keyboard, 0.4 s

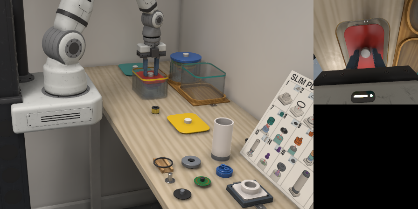R -5 581 1734, 0 100 0, 93 0 37, 35. Base. Camera 671, 1 38 92, 100 -4 0

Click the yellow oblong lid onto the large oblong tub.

> d14 r34 s30 e3
